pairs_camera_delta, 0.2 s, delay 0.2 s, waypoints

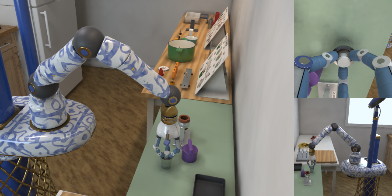R 79 212 1120, -1 87 49, -79 -30 53, 23, tips 0 -19 146, 18 10 146, -17 10 146. Camera 808, 2 -87 -49

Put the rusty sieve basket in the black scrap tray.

position x=+0 y=-7 z=-4 rotation rx=+0.0 ry=-0.5 rz=-0.3 grip=+13 thumb thumb_x=+0 thumb_y=-8 thumb_z=+0 index index_x=+6 index_y=+4 index_z=+0 middle middle_x=-7 middle_y=+4 middle_z=+0
